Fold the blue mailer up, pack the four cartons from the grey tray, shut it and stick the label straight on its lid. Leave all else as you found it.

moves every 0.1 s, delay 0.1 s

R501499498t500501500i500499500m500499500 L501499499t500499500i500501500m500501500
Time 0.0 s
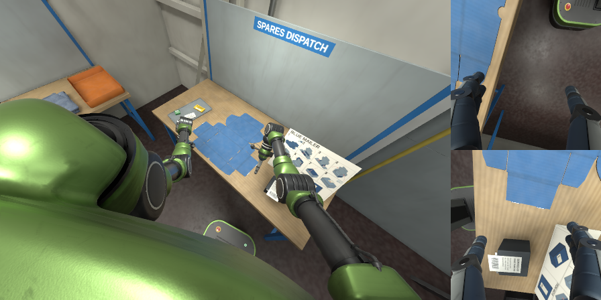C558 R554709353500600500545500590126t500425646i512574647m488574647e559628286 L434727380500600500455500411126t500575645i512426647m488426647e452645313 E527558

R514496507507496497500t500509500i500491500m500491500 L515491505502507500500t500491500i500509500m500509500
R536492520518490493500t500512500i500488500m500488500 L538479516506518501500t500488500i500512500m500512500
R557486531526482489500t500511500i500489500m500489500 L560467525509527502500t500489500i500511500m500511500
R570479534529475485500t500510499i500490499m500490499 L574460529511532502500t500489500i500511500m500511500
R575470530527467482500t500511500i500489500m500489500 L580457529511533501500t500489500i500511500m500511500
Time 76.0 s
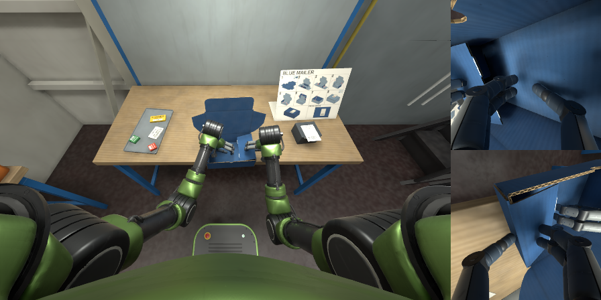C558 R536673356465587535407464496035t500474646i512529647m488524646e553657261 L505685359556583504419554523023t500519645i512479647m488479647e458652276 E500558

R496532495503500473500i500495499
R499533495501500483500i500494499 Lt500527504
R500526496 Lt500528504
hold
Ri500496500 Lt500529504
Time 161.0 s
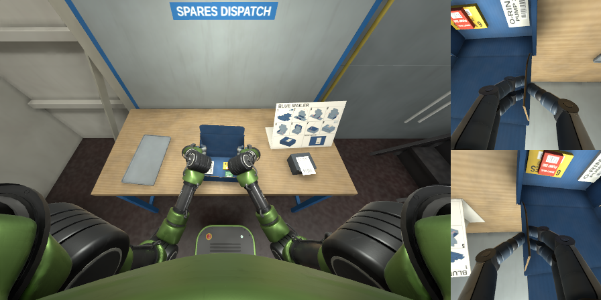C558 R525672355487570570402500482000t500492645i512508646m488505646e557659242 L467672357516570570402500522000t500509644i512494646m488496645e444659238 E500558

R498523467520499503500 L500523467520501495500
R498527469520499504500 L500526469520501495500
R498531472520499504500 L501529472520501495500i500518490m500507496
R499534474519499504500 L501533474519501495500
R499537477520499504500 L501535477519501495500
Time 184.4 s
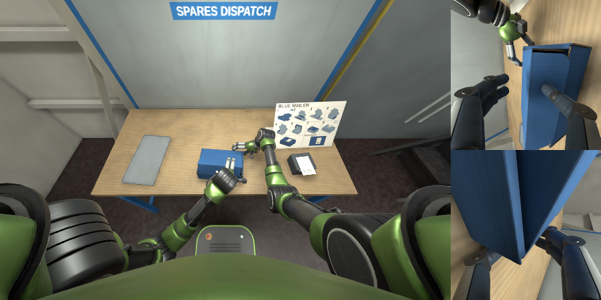C558 R516706373416553508447415506026t500478645i512520646m488521647e556649284 L507677332514555582491583445050t500532645i512464647m488465647e443659239 E500558

Ri500504501 L501489503t500496500
L501490505t500500501
L501491507t500503501
L501493507t500505501
Lt500506501
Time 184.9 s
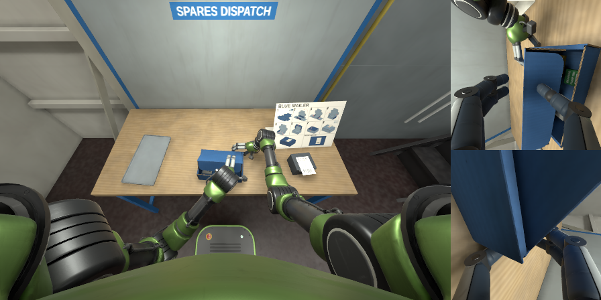C558 R516707373416553508447415506027t500478645i512522647m488521647e556650284 L508674334514554583491584447046t500528645i512464647m488465647e444659240 E500558

Lt500506501
Lt500506500
Lt500506500
Ri500503501 Lt500506500
hold
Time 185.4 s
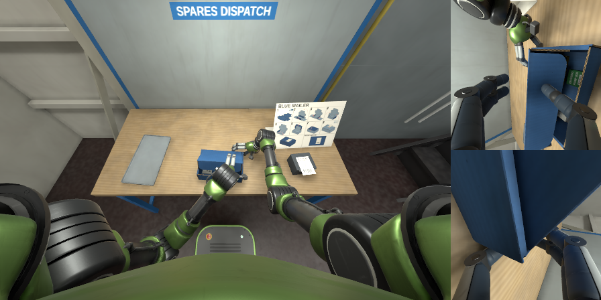C558 R516707373416553508447415505027t500478645i512522647m488521647e556650283 L508673335514554583491584447054t500535645i512464647m488465647e445659241 E500558

hold
hold
Ri500502500 L499506500494500501500t500496501i500505500m500505500
L499512500488501502500
L499517501484501503500t500495500i500505499
L500520502483501503500m500502499
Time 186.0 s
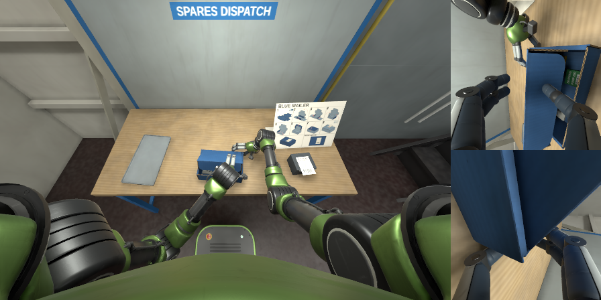C558 R516707373416553508447415505027t500478645i512522647m488521647e556650283 L508674335514558581491582443050t500535646i512467647m488468647e446659242 E500558

L500522502486500503500t500492499i500506499m500506499
Ri500501500 L500523500490500502500t500488498i500509499m500510498
L500524499493500501500t500490498i500507499m500508499
L500524497495500501500t500503501i500498501m500497501
Ri500501501 L500524496i500496501m500495501
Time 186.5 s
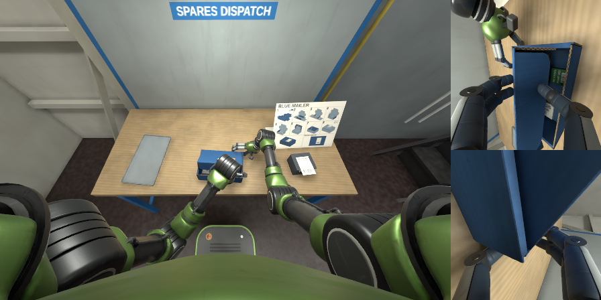C558 R516707373416553508447415505027t500478645i512522647m488521647e556650283 L508682335512572569488570429037t500528645i512473646m488475646e450659247 E500558

L499523495497500501500t500504501i500496501m500494501
L498516491m500497500
L496508487m500499500
L495501483m500501500
L495498482t500497499i500504499m500503499
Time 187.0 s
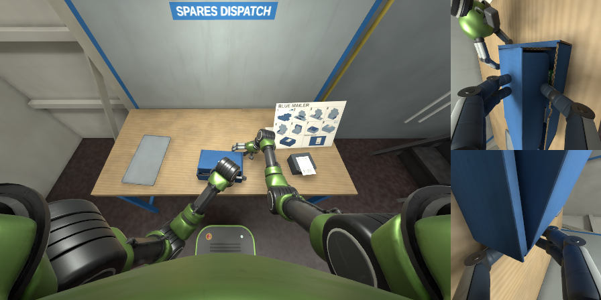C558 R516707373415553508447415505027t500478645i512522647m488521647e555650283 L507690333511574566487567427047t500533646i512468647m488469647e449659245 E500558

Ri500500499 L496498486t500493499i500507499m500506499
Ri500499499
Li500506499
Lt500496499i500506499m500505499
Lm500505499
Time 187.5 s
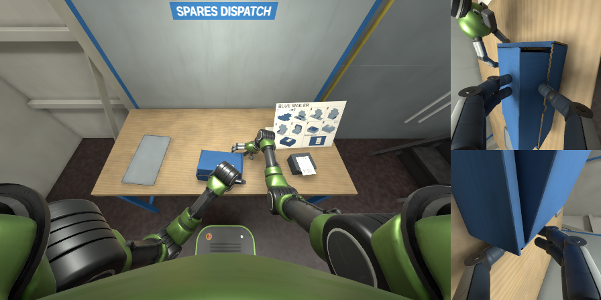C558 R516707372415553508447415505027t500478645i512522646m488521647e556650283 L506689329511574566487567427042t500529645i512470647m488471647e447659243 E500558

Lt500498499i500505499m500504499
L499500498500501500500t500499500i500502500m500502500
L498501497499502500500t500501500i500499500m500499500
L497503496t500502500i500498500m500498500
L497503495498503500500t500504500i500497500m500497500
L497503495498503500500t500505501i500497500m500497500
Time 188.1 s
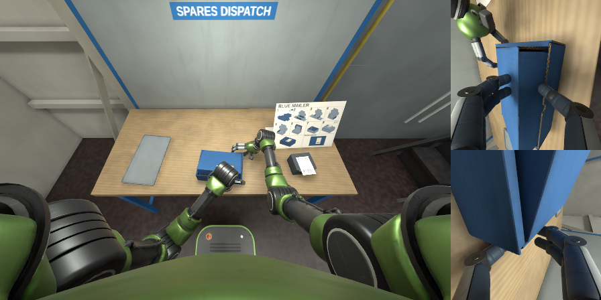C558 R516707372415553508447415505027t500478645i512522646m488521647e556650283 L506690328513575565486566426044t500529645i512467647m488468647e446659242 E500558

L497503495498503501500t500509501i500494500m500493500
L497508494499503501500t500509501i500493500m500492500
L497517492500502500500t500507500i500494499m500492500
L498524492501501499500i500496499
L498527492502500499500i500499499
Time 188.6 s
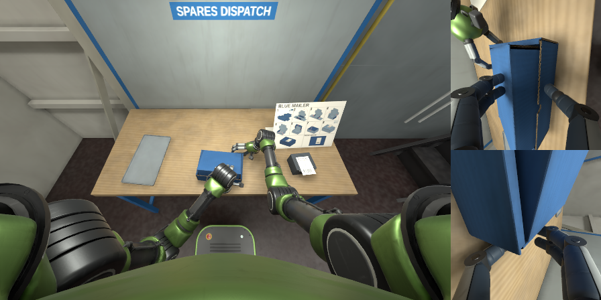C558 R516707372415553508447415505027t500478645i512522646m488521647e556650283 L505693326515576563483565426065t500540646i512457647m488458647e445659241 E500558

L499526494503500499500
L499525495503500499500i500502500m500501500
L499521496503500499500i500503500m500502500
Li500504500m500503500
L500507498i500505500m500504500
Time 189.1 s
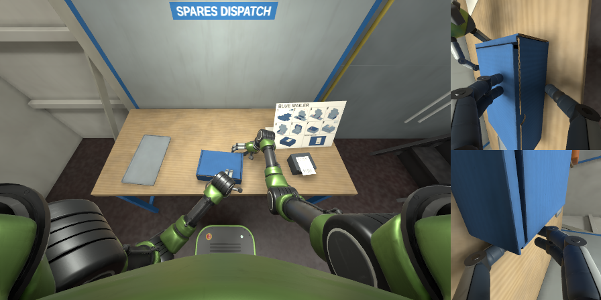C558 R516707372415553508447415505027t500478645i512522646m488521647e556650283 L505703324515573566484568429068t500541645i512456646m488456647e441659237 E500558

L500502499500500500500i500505500m500505500
Li500506500m500506500
hold
R503499500t500496500i500504500m500504500 L500498498i500506500m500506499
R516496503500502500500 L499485496502501500500i500506500m500506499
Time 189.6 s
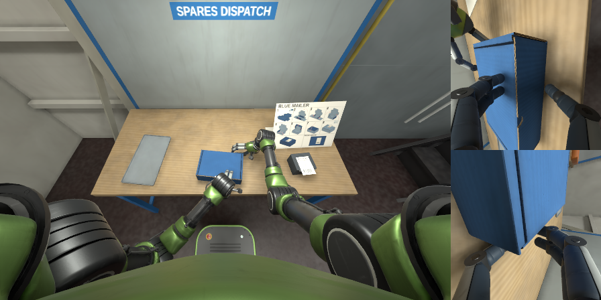C558 R516707372415553508447415505027t500478645i512522646m488521647e556650283 L505704324516573567484569429066t500541645i512458646m488458647e440658236 E500558

R533492505500505500500i500503500 L499471495504501499500
R551488503 L496457495507503499500i500503500m500503500
R562485496501504500500 L491452499508506499500i500499500m500499501
R565481484502506500500 L476457509509515501500i500498500m500498501
R560476472505510500500 L460465520510524503500i500497500
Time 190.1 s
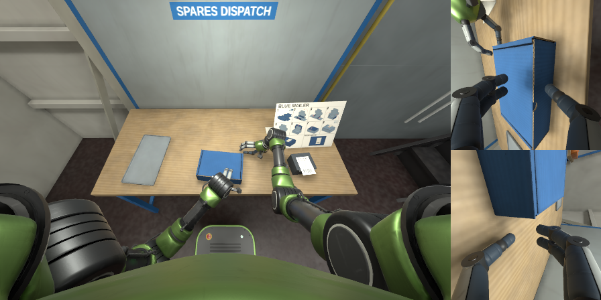C558 R532703373416553512448415507034t500474645i512525647m488525647e560650283 L503691323519568571481573434061t500541645i512463646m488462646e438658234 E500558

R546471457508517500500 L447472530511532505500m500499500
R533467445511523500500 L441475533511537506500
R528467438511525501500 L439476535512540507500
R533472437511525502500 L441478536513542508500
R548485444509522505500 L453487538517547511500
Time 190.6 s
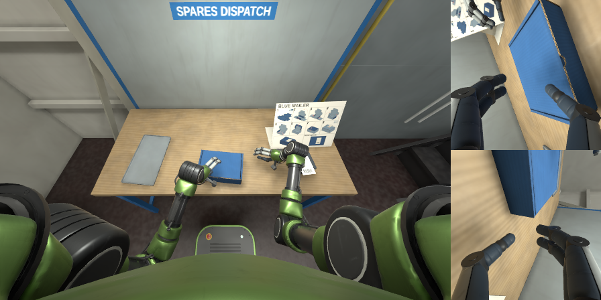C558 R549692357423550539450414511034t500474645i512525647m488525647e561658258 L484680335547561564452579461063t500541645i512460646m488461647e440657227 E500558

R564498450507520508500 L469497540521552514500
R575508454506521512500 L484506538525556517500
R580512454507524515500 L494510535527559519500
R581514453509529516500 L498511529529559520500
R580513451511533516500 L499510524530559520500
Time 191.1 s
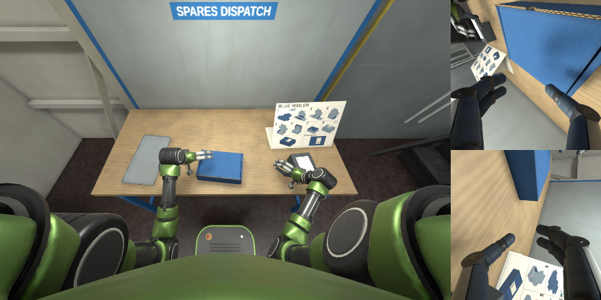C558 R576692338433535565466407515034t500474645i512525647m488525647e553659238 L475680349574558535433568528063t500541645i512460646m488461647e446659239 E500558

R579513451511537515500 L499509521531559520500
R579514452511539513500 L499508521531559519500
R579515455509540511500 L500507522532559519500
R575516461507538510500 L501506521531555517500
R555515484505529507500 L501503516524540512500
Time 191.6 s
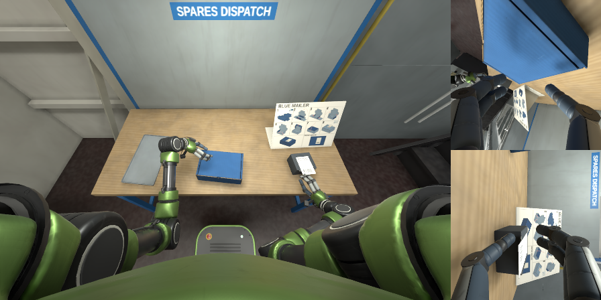C558 R608696321468514594491401512034t500474645i512525647m488525647e546658238 L475683357571570500472528592063t500541645i512460646m488461647e446658255 E500558

R533514507504518505500 L500501509514523507500
R514510516
hold
R501501505
hold
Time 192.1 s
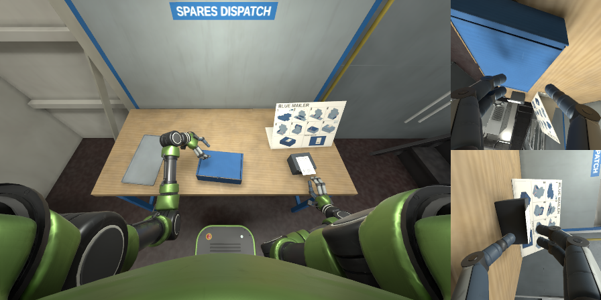C558 R620701322488508599499400508034t500474645i512525647m488525647e547658240 L475684360564577493497511599063t500541645i512460646m488461647e445657262 E500558

hold
L500500499
hold
hold
L500500498
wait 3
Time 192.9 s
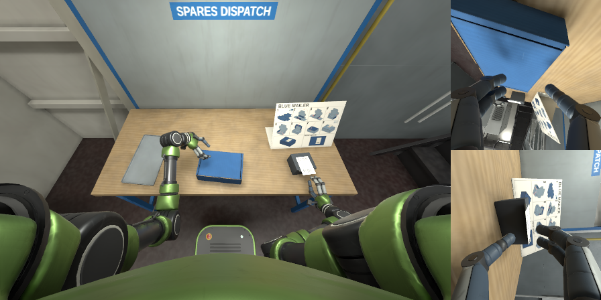C558 R620701322488509599499400509034t500474645i512525647m488525647e548658240 L475685360564577493497511599063t500541645i512460646m488461647e445657262 E500558

R499500510t500504500i500496500m500496500 Lt500496500i500504500m500504500
R498500521t500505500i500495500m500495500 Lt500495500i500505500m500505500
R498500531m500495500 Lt500495500m500505500
R497500532t500505500i500495500m500495500 Lt500495500i500505500m500505500
R498500524t500505500i500495500m500495500 Lt500495500i500505500m500505500
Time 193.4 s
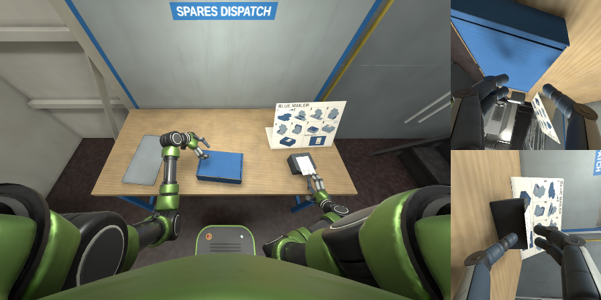C558 R619701329488509599499400509025t500478645i512521646m488520647e549659240 L475685360564577493497511599054t500536645i512465646m488465647e445657262 E500558

Rt500505500i500495500m500495500 Lt500495500i500505500m500505500
Rt500505500i500495500m500495500 Lt500495500i500505500m500505500
Rt500505500i500495500m500495500 Lt500495500i500505500m500505500
Rt500505500i500495500m500495500 Lt500495500i500505500m500505500
Rt500505500i500495500m500495500 Lt500495500i500505500m500505500
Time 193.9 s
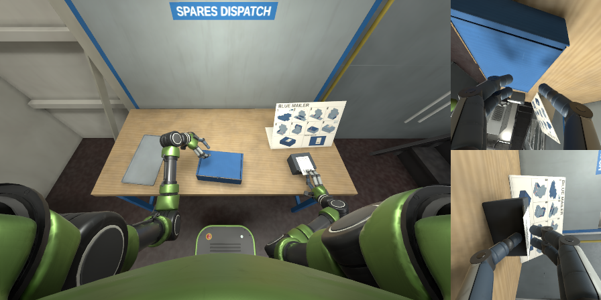C558 R619701334488509599499400509011t500486645i512514647m488513647e551659240 L475685360564577493497511599040t500529646i512471646m488472647e445657261 E500558

Rt500505500i500495500m500495500 Lt500495500i500504500m500505500
Rt500505500i500495500m500495500 Lt500495500i500504500m500505500
Rt500505500i500495500m500495500 Lt500495500i500504500m500505500
Rt500501500i500499500m500499500 Lt500495500i500504500m500505500
Rt500503498i500497498m500497498 Lt500495500i500504500m500505500
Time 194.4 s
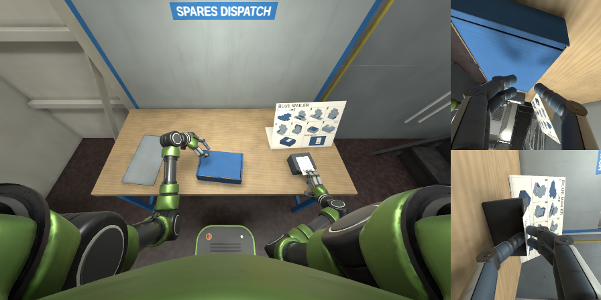C558 R619701334488509599499400508000t500492646i512508647m488508647e552659240 L475685360564577493497511599026t500521646i512478646m488479647e445657262 E500558

Rt500508495i500493496m500493496 Lt500495500i500504500m500505500
Rt500511494i500490495m500490495 Lt500495500i500504500m500505500
R500499499i500491496 Lt500495500i500504500m500505500
Lt500495500i500504500m500505500
Lt500495500i500504500m500505500
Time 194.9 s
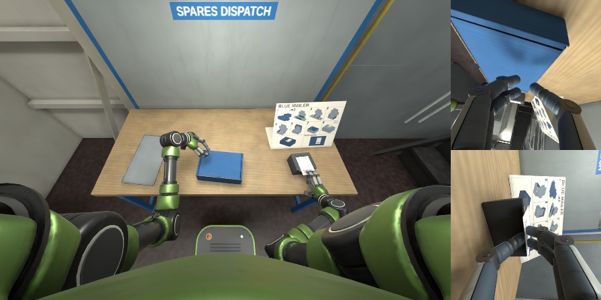C558 R619701334488508599499400508000t500493644i512507646m488507646e552659240 L475685360564577493497511599013t500514646i512483646m488486647e445657261 E500558

Lt500495500i500504500m500505500
R500498497 Lt500495500i500504500m500505500
R501492492i500491496 Lt500495500i500504500m500505500
R501483485499500500500 Lt500496500i500504500m500505500
R502469481497500499500 Li500504500
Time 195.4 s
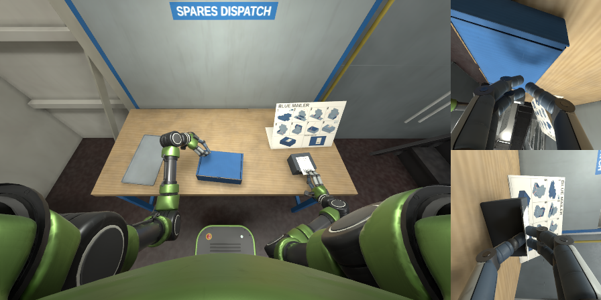C558 R619700333488509599499400508000t500493644i512507646m488507646e551659240 L475685360564577493497511599000t500507646i512489646m488493647e445657261 E500558

R502454479495500499500 Li500504500
R502445482494500499500 Li500505500
R501444484493500499500 Li500505500
R500458489 Lt500496498i500501499m500504498
Lt500493497i500503498m500506497
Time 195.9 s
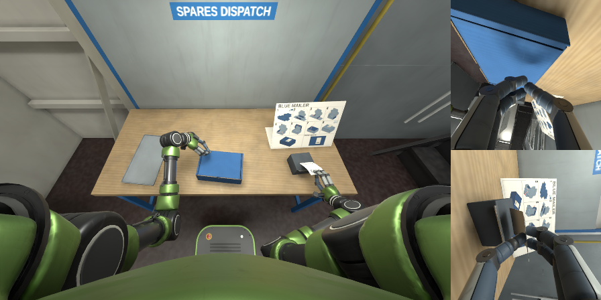C558 R620682326489516598498401516000t500494644i512506646m488506646e548658239 L475685360564577493497511599000t500506646i512494647m488495647e445657262 E500558

Lt500491495i500505497m500508496
Lt500494497i500503499m500506498
Lt500498499i500499500m500503499
R500499499 Lt500499500i500499500
hold
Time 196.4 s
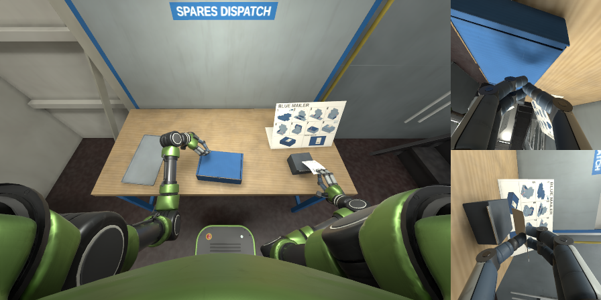C558 R620678325488517598498402517000t500494644i512506646m488506646e547658239 L475685360564577493497511599000t500504645i512494646m488496646e445657262 E500558

Li500501500
hold
hold
R482497522498499500500 L499499499
R462494544496498501500
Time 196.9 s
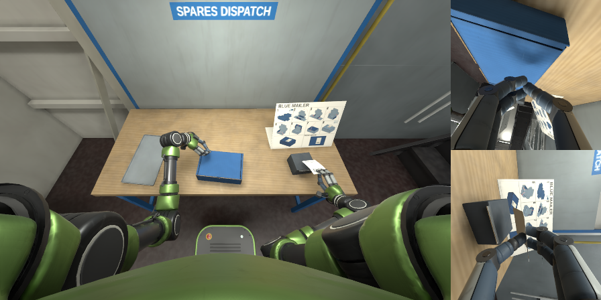C558 R620678326488517598498402517000t500494644i512506646m488506646e547658239 L475685360564577493497511599000t500504645i512494646m488496646e445657262 E500558

R443492560494497501500
R432491561494498501500 Lm500502499
R424491555494499500500
R418491549494500500500 L500499499
R414490540495502500500 L500499499
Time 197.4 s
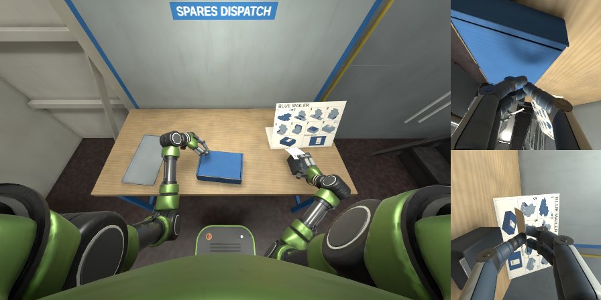C558 R597676347486525596498403525000t500494644i512506646m488506646e548658234 L475685360564577493497511599000t500504645i512494646m488496646e445657261 E500558

R411490533496503499500 Lm500503499
R407492523497504499500
R405493515498505499500
R403494506499506499500
R403495498500507499500
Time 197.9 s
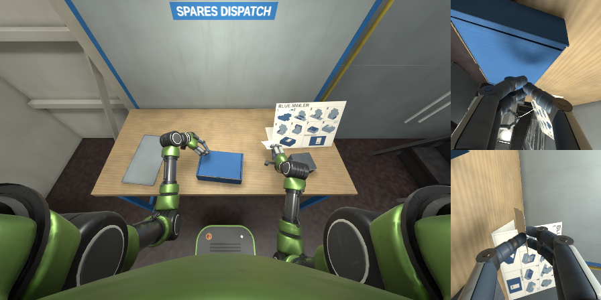C558 R562673359492531595498405531000t500494644i512506646m488506646e554658228 L475684360564577493497511599000t500504645i512494646m488496647e445657262 E500558

R404498488502507499500
R405500480503508500500
R407504471505508500500
R410506465507508500500
R413510457508507499500
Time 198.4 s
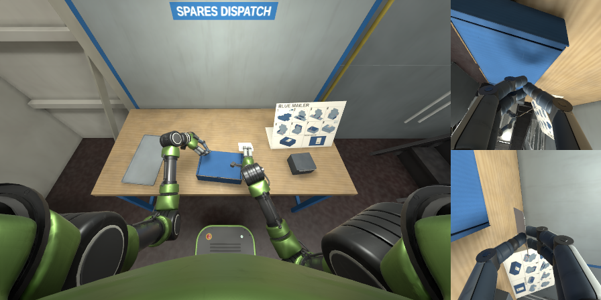C558 R525673353503528596500404528000t500494644i512506646m488506646e563658229 L475684360564577493497511599000t500504645i512494646m488496647e445657262 E500558

R420513454509506500500
R437519460508504500500
R458525470506503500500
R478521483
R490513491
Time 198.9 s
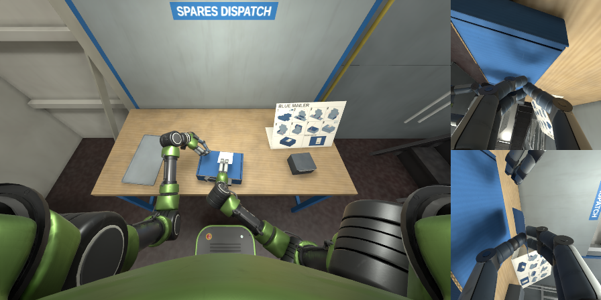C558 R499680338511518598501402518000t500494644i512506646m488506646e565658238 L475684360564577493497511599000t500504645i512494646m488496647e445657262 E500558

hold
R500501498500499500500
hold
hold
hold
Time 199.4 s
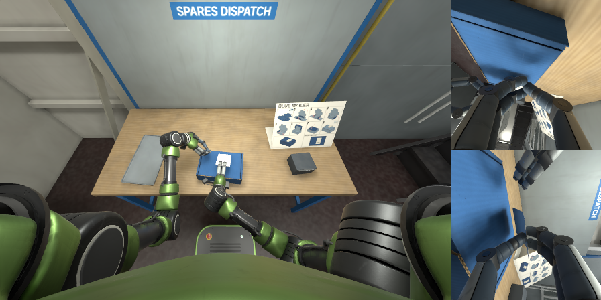C558 R497682337510518598501402517000t500494644i512506646m488506646e564658238 L475684360564577493497511599000t500504645i512494646m488496647e445657262 E500558

hold
hold
hold
hold
hold
hold
hold
hold
hold
hold
hold
hold
hold
hold
hold
hold
hold
hold
hold
hold
hold
hold
hold
hold
hold
hold
hold
hold
hold
hold
hold
hold
hold
hold
hold
hold
hold
hold
hold
hold
hold
hold
hold
hold
hold
hold
hold
Rt500508496i500491496m500491496
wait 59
R501505500 L511502499
R501510501 L522505498
R501514501 L532508498
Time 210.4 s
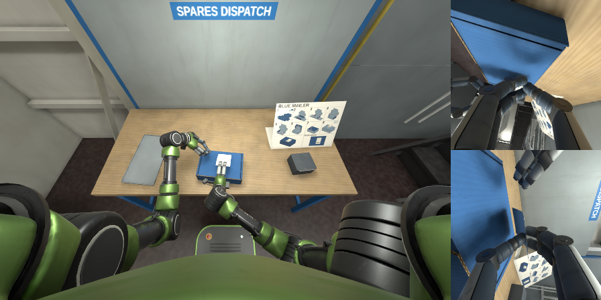C558 R497682337510518598501402518000t500493644i512506646m488506646e564658238 L476685360564577493497511599000t500504645i512494646m488496647e445657262 E500558

R501516500499500501500 L534508497
R501515499494500501500 L525506498
R501514497488500502500 L517504497
R500512496479500502500 L523505495
R499509495472500503500 L535509492
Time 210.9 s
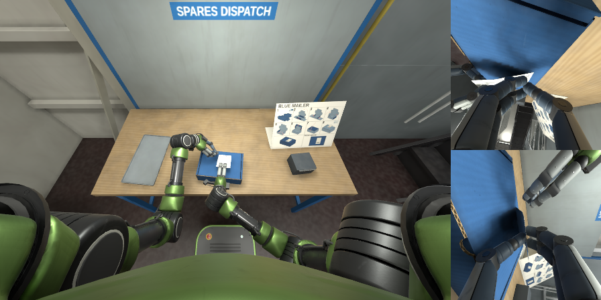C558 R498689337510522597502403522000t500493644i512506646m488506646e563659238 L486687360564577493497511599000t500504645i512494646m488496647e447657261 E500558

R499506496471500503500 L540514490
R499502498475500503500 L536518491
R500501500479500503500 L524520494
R500500502481500503500 L513519496
R500500502482500502500 L504514497
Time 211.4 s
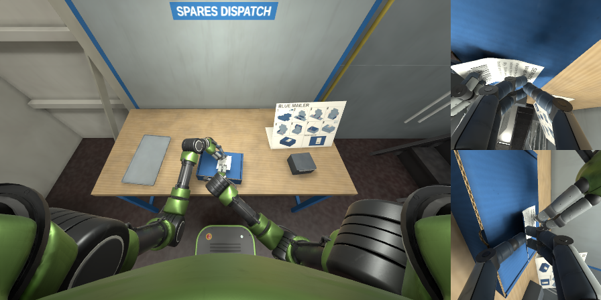C558 R497692336509554584505416554000t500493644i512506646m488506646e558659242 L499693357564577493497511599000t500504645i512494646m488496647e449657259 E500558

R500500502483500502500
R500500502487500501500
hold
L500509499
R500500500
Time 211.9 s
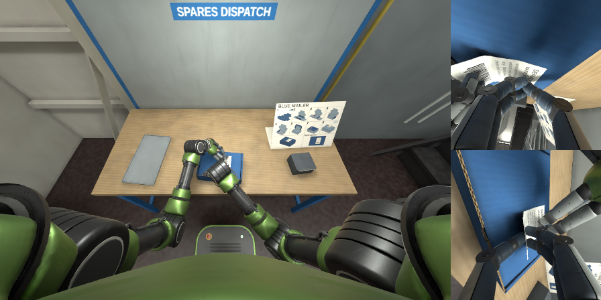C558 R498693337508570571507429570000t500493644i512506646m488506646e552659249 L500694358564576494497511599000t500504645i512495644m488496647e449657259 E500558

hold
hold
Rt500504499i500495498m500496498
Rt500501500i500499500m500499500
Rt500498500i500502500m500502500
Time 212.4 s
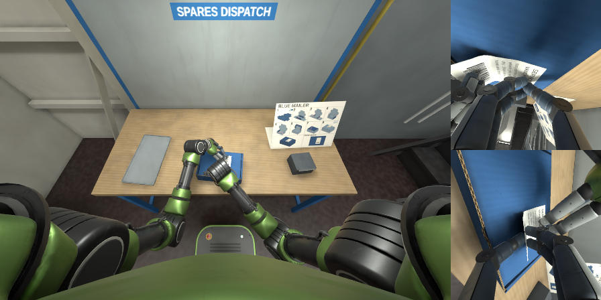C558 R498693337508571570507429570000t500493644i512506646m488506646e552659249 L500694358564576494497511599000t500504645i512495644m488496647e449657259 E500558

Rt500497500i500503500m500503500
Rt500496500i500504500m500504500
Rt500491500i500509500m500509500
Rt500489500
Rt500489501i500507501m500507501
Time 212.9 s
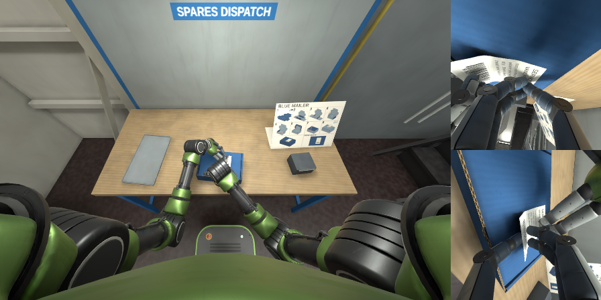C558 R498693337508571570507429570006t500488645i512511646m488511646e552659249 L500694358564576494497511599000t500504645i512495644m488496647e449657260 E500558

Rt500492501
Rt500494501
Ri500501500m500501500
Rt500498500
Rt500499500
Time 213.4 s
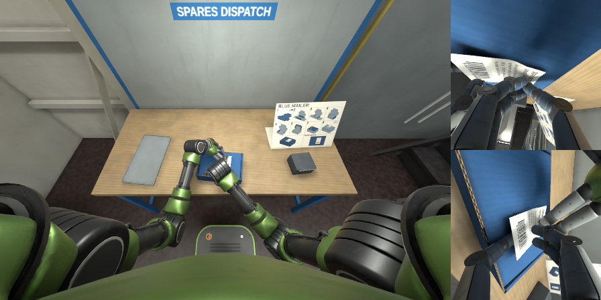C558 R498693338508570571507429570023t500477646i512517647m488517647e552659249 L500694358564576494497511599000t500504645i512494644m488496647e449657259 E500558

hold
R500500496t500501500
R499500490
R498499482t500502500
R497498473
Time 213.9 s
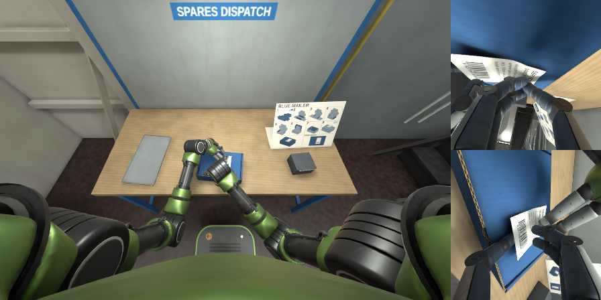C558 R498693337508570571507429570022t500479645i512518647m488518647e552659248 L500694358564576494497511599000t500504645i512494644m488496647e449657259 E500558

R498497475t500502500
R499498484
hold
hold
R500500500
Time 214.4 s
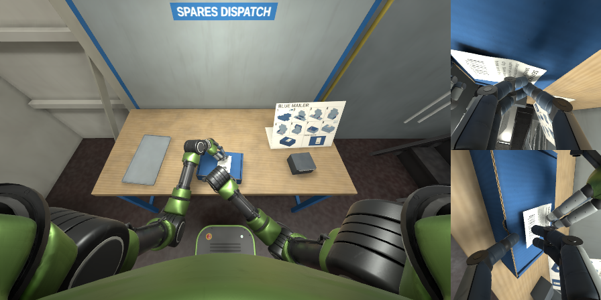C558 R497692329508570571507429570020t500481645i512518647m488518647e555659245 L500694358564576494497511599000t500504645i512495644m488496647e449657260 E500558

hold
R500500500 L500509498
hold
hold
R499501501
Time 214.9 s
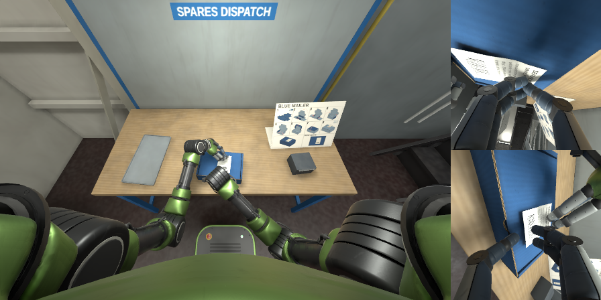C558 R497692329508571570507429570020t500481645i512518647m488518647e555659245 L500694358564576494497511599000t500504645i512495644m488496647e449657259 E500558

hold
hold
R500500501
hold
hold
